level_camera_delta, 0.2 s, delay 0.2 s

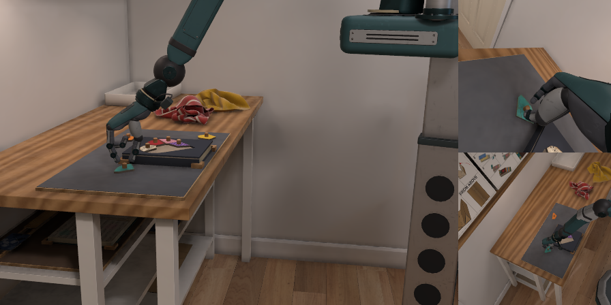R -252 365 1282, 0 100 0, -99 0 -12, 9, tips 15 30 124, 15 64 125, 6 44 74. Camera 1207, 0 26 96, 100 -1 0

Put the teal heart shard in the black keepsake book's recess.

R500511500500500500492t500505500i501493500m500500500
